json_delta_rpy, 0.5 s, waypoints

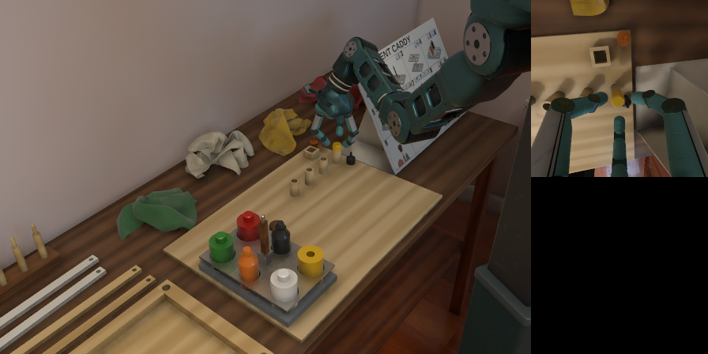R 588 3 86, 6 -12 -99, -14 -98 11, 40, tips 0 -29 152, 25 14 152, -24 14 152. Base. Camera -532 614 887, 76 -28 -59, -37 -93 -5

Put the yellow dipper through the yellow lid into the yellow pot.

{"arm": {"position": {"x": -0.9, "y": 0.2, "z": -18.9}, "grip": 0.02, "thumb": {"thumb_x": 0.0, "thumb_y": 25.6, "thumb_z": -7.8}, "index": {"index_x": -29.8, "index_y": -16.5, "index_z": -12.7}, "middle": {"middle_x": 30.0, "middle_y": -17.6, "middle_z": -13.7}}, "base": {"forward": -0.2, "left": 0.0, "turn_left": 0.0}}
